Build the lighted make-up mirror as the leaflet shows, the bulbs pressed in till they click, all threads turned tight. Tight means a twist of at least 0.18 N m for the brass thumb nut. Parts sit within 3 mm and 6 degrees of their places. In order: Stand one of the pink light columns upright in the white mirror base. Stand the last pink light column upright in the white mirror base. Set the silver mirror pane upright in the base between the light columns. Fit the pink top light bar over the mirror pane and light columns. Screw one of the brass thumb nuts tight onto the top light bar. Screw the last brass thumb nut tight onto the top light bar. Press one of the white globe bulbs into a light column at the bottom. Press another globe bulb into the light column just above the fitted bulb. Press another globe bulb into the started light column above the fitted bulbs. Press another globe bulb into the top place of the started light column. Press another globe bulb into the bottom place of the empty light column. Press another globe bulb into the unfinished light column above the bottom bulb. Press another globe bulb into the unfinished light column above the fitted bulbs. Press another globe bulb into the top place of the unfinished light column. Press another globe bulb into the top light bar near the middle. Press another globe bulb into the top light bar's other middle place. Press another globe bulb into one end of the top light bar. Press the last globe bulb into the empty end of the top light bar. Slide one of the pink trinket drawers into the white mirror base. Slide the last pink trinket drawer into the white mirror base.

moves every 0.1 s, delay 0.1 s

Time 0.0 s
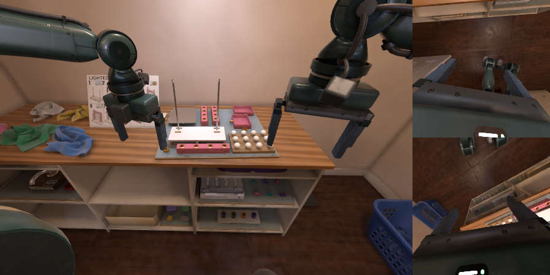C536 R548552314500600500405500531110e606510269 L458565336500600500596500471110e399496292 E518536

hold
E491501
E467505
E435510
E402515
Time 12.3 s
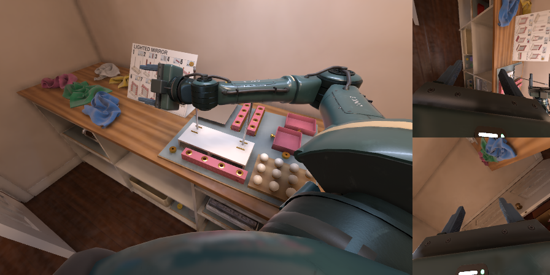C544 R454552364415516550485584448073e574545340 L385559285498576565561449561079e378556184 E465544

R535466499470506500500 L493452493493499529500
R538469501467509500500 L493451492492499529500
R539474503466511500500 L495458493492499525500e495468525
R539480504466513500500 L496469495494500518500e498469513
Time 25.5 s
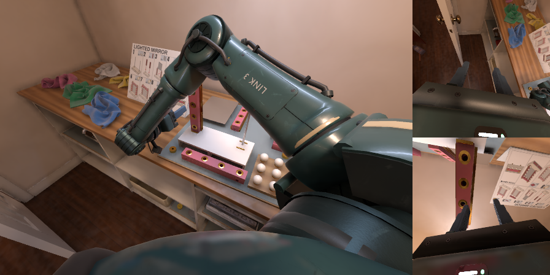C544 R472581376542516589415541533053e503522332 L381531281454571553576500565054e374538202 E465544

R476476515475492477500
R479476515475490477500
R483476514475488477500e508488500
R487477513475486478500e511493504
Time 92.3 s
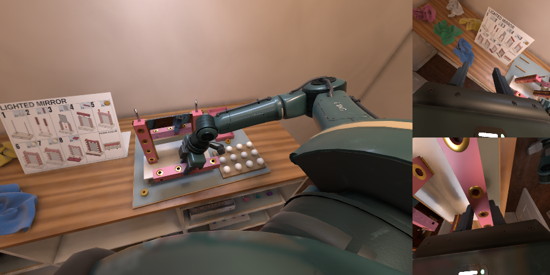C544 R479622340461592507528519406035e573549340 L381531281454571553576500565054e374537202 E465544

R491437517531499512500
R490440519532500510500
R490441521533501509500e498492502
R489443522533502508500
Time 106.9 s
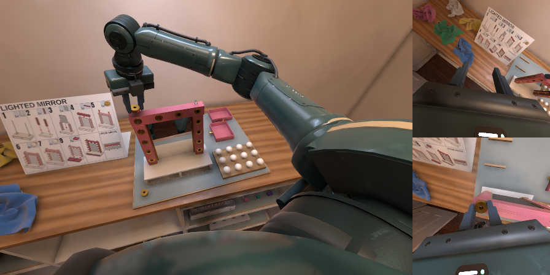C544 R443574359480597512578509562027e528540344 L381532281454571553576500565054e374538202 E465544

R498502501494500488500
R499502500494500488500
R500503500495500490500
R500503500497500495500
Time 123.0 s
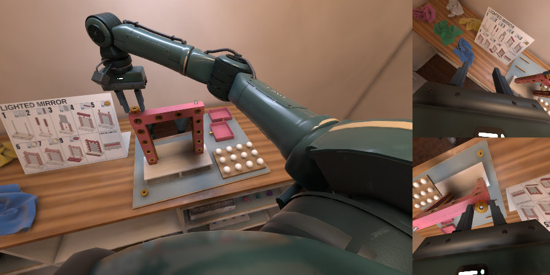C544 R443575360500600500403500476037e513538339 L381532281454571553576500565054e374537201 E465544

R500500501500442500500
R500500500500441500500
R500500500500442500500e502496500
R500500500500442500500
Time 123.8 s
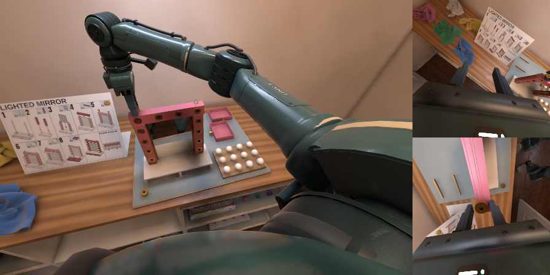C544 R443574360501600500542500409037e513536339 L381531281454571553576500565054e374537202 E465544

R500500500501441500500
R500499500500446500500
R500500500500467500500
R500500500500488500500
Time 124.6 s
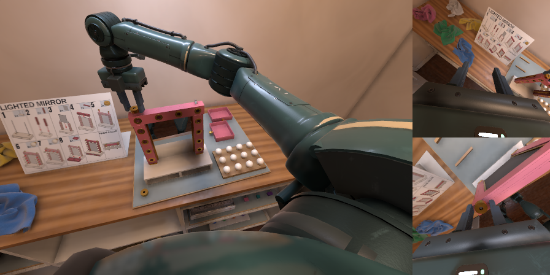C544 R443574360501600500599499484037e513535339 L381531281454571553576500565054e374537202 E465544

R500500500500454500500e502497500
R500500500500444500500
R500500500500442500485
R500500499500441500500
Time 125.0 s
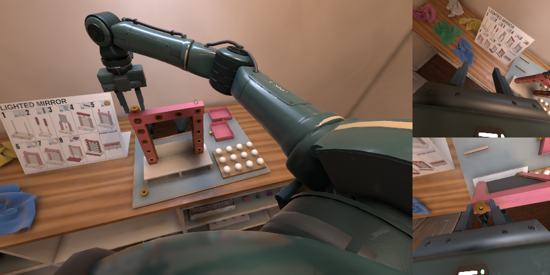C544 R443574360501600500592499540037e514534340 L381531281454571553576500565054e374537202 E465544

R500500500500446500500e502497500
hold
R500500500500503500500
R500500500500530500494
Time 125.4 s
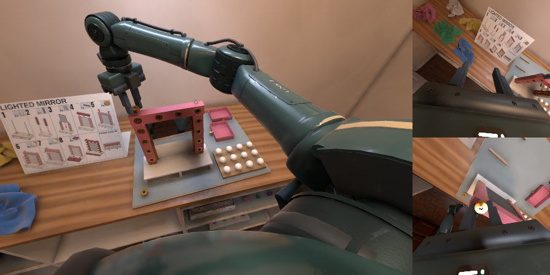C544 R443574360501600500545500589027e514533340 L381531281454571553576500565054e374537202 E465544

R500500500500549500500
R500500500500557500500
R500500500500558500500e500499500
R500500501500559500500
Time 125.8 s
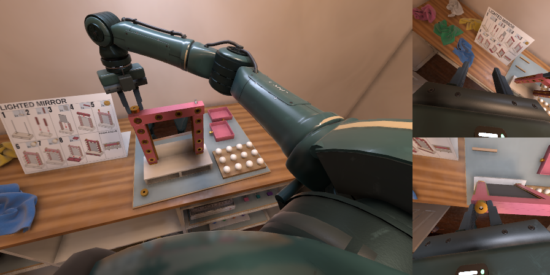C544 R443574360501600500589499546027e514535339 L381531281454571553576500565054e374537202 E465544

R500500501500559500500
R500500501500559500500
R500500501500559500500e499499500
R500500501500559500500
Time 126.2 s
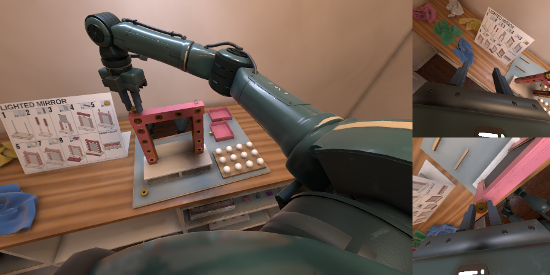C544 R443575360501600500592500460027e513535339 L381531281454571553576500565054e374537202 E465544

R500500501500558500500
R500500501500558500500
R500500501500559500500
R501500500500559500500e502501500
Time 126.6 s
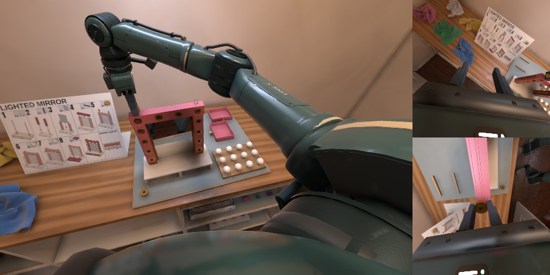C544 R443575360501600500528500404027e513536339 L381531281454571553576500565054e374537202 E465544

R501500500500559500500 Le500500501
R501500501500558500500
R501500501500559500500
R501500500500559500500
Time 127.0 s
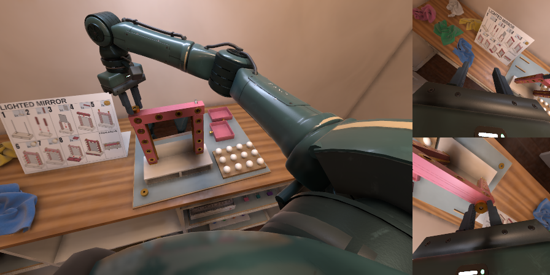C544 R443575360500600500443501418027e513536339 L381531281454571553576500565054e374537202 E465544

R501500500500559500500
R501500500500558500500
R501500500500558500500
R501500500500559500500e500501501
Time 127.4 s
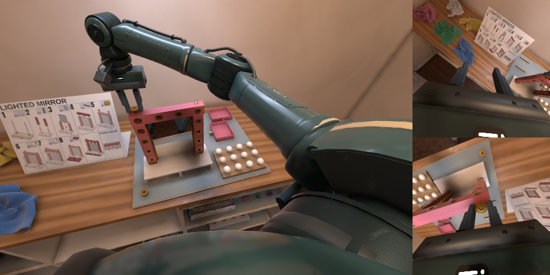C544 R443575360501600500400501491027e513538339 L381531281454571553576500565054e374537202 E465544

R501500500500559500500
R500500500500559500500
R500500500500558500500
R500500500500558500500e500501500
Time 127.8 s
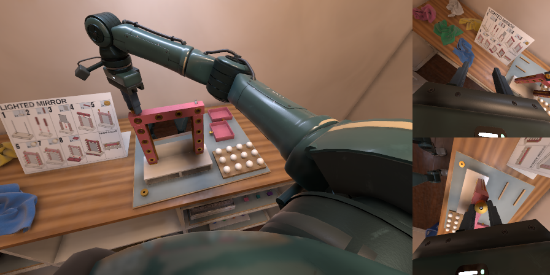C544 R443575360501600500430500572027e512539339 L381531281454571553576500565054e374537202 E465544

R500500500500553500510
hold
R500500500500498500500
R500500500500470500500
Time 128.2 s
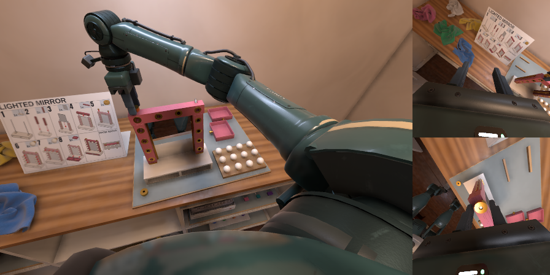C544 R443574360501600500492500600037e512539339 L381530281454571553576500565054e374537202 E465544

R500500500500451500500
R500500500500443500500
R500500500500442500500e503495501
R500500500500441500500
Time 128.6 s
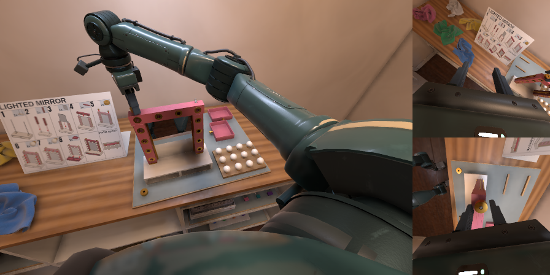C544 R443574360501600500435500576037e512538339 L381530281454571553576500565054e374537202 E465544

R500500500500441500500
R500501500500441500500
R500500500500442500500
R500500500500442500500e501495500 Le499500500
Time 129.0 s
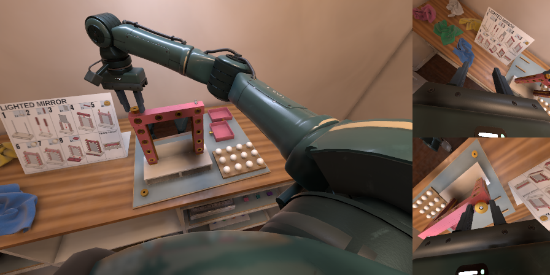C544 R443575360501600501400501498037e513538339 L381531281454571553576500565054e374537202 E465544

R500500500500441500500
R500499501500441500500
R500500500500441499500
R500500500500442499500
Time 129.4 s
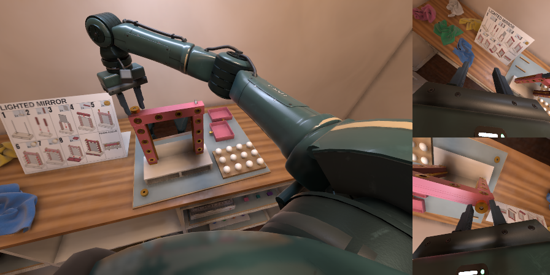C544 R443575360500600500438501421037e513537339 L381531281454571553576500565054e374537202 E465544

R500500500500442500500e501496500 Le499500500
R500500500500442500500
R500500500500441500500
R500499500500441500500
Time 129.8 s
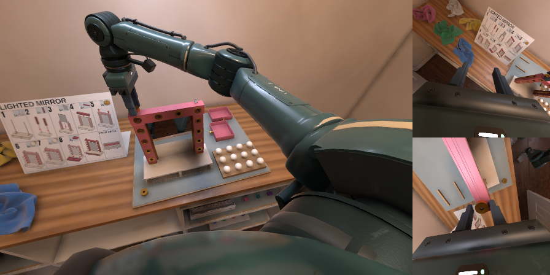C544 R443574360501600501521500402037e513535339 L381530281454571553576500565054e374537202 E465544

R500500500500441500500e502497500
R500500500500442500500
R500500500500442500500
R500500500500441500500e501497501
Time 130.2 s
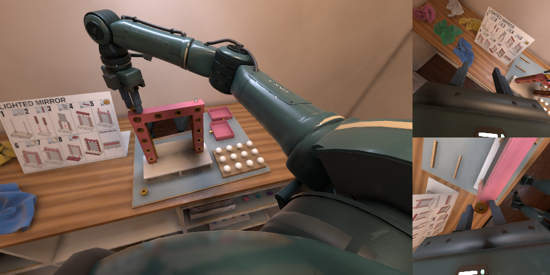C544 R443573360501600500589500455037e513534339 L381530281454571553576500565054e374536202 E465544

R500500500500442500500 Le500499498
R500500500500442500500
R500501500500442500485e501499500
R499499500500441500500
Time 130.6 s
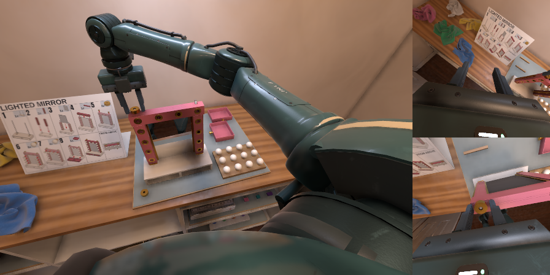C544 R443575360501600500592499540037e513535340 L381531281454571553576500565054e374537202 E465544

R500500499500446500482
hold
R501501500500502500500
R501501500500530500500
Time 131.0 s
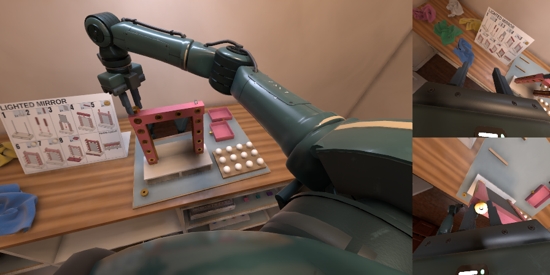C544 R443575360501600500545500589026e513534339 L381531281454571553576500565054e374537202 E465544

R500501500500550500500e501499500
R500501500500557500500
R500501500500558500500
R500501500500558500500
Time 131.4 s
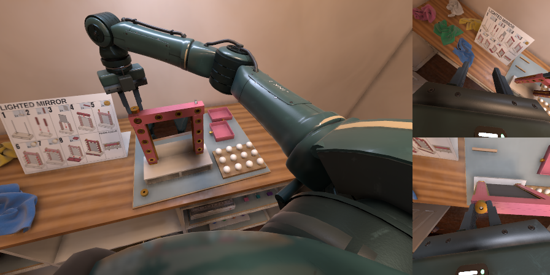C544 R443575360501600500589499546025e514534339 L381531281454571553576500565054e374537202 E465544

R500501500500559500500
R500501500500559500500e500500500
R500501500500559500500
R500501500500558500500
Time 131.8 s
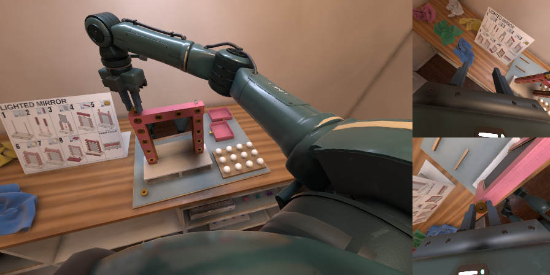C544 R443575360501600500592500461025e513535339 L381531281454571553576500565054e374537202 E465544

R500501500500558500500
R500501500500558500500e501500500
R500501501500558500500
R500501501500558500500
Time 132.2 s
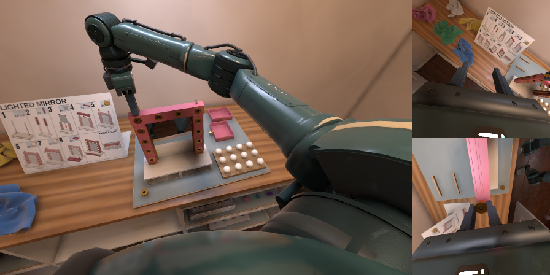C544 R443575360501600500528500404025e513535339 L381531281454571553576500565054e374537202 E465544

R500501501500559500500
R500501501500559500500
R500501501500555500500e500499500
R500501501500534500500
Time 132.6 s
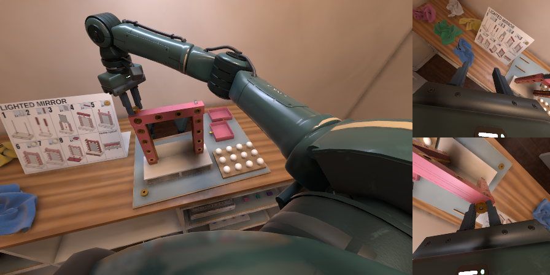C544 R443575360501600500444501417025e513537339 L381531281454571553576500565054e374537202 E465544

R500501501500512500500
hold
hold
R500501501500524500500
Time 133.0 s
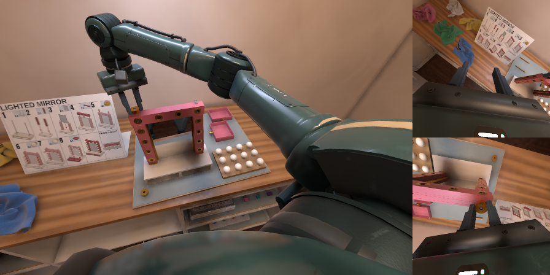C544 R443575360501600500422501438025e513536339 L381531281454571553576500565054e374537202 E465544

R500501501500549500500
R500500501500558500500
R500500501500555500500
R500500500500535500500
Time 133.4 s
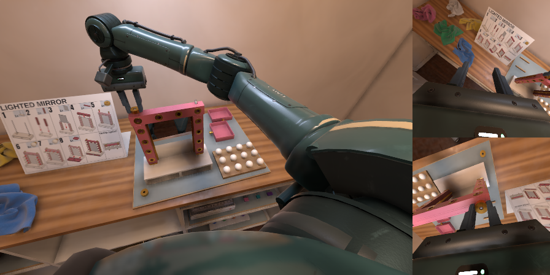C544 R443575360501600500401501490025e513538339 L381531281454571553576500565054e374537202 E465544

hold
hold
hold
R501500501500519500500e501499501
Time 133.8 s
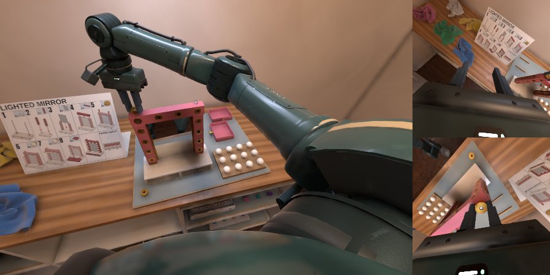C544 R443575360501600500402501520025e512538339 L381531281454571553576500565054e374537202 E465544

R501500501500534500500
R501500501500525500500
R501500501500509500500
hold
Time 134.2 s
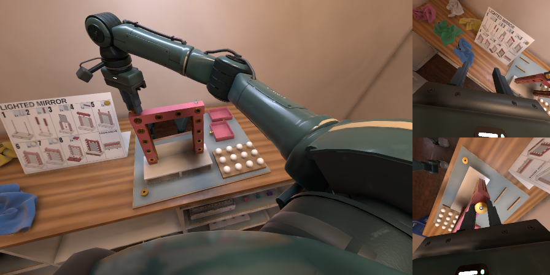C544 R443575360501600500413500550025e513538339 L381531281454571553576500565054e374537202 E465544

hold
R501500501500519500500
R501500501500534500500
R501500501500526500500
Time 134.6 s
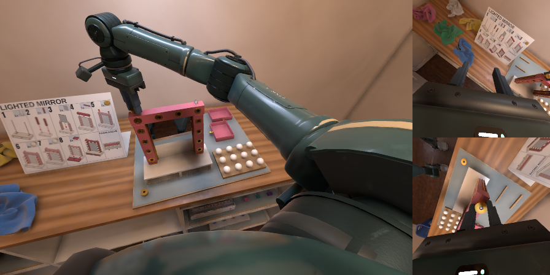C544 R443575360501600500420500560025e513539339 L381531281454571553576500565054e374537202 E465544

hold
hold
hold
R501500500500520500500e500498501
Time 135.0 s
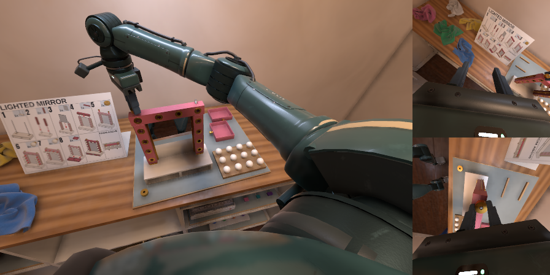C544 R443575360500600500435500576025e512539339 L381531281454571553576500565054e374537202 E465544

R500500500500535500500
R500500500500526500500
R500500500500511500500
hold
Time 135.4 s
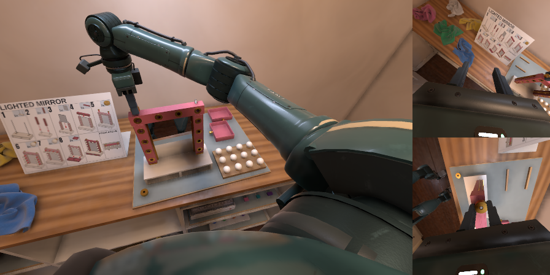C544 R443575360500600500460500592025e512539339 L381531281454571553576500565054e374537202 E465544

hold
R500500500500521500500
R500500500500536500500
R500500500500527500500
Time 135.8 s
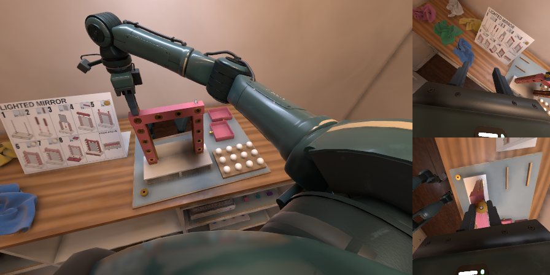C544 R443575360500600500473500596027e512539339 L381531281454571553576500565054e374537202 E465544

hold
hold
hold
R500500500500501500513
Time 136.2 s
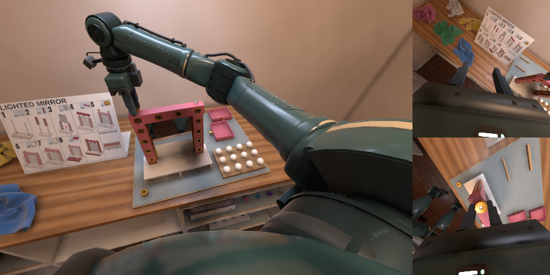C544 R443575360500600500495500600027e512540339 L381531281454571553576500565054e374537202 E465544

hold
hold
hold
R499494500
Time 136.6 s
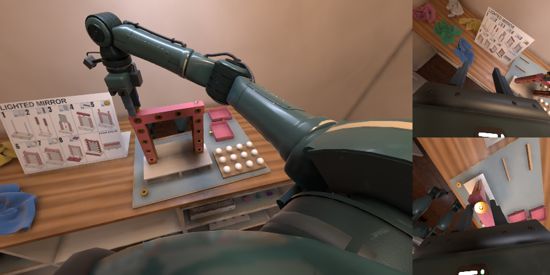C544 R443575360500600500496500600040e512540339 L381531281454571553576500565054e374537202 E465544

R499484499500499500500
R491484495500491500500
R478496488500479500503
R472512480500470500500e479499488
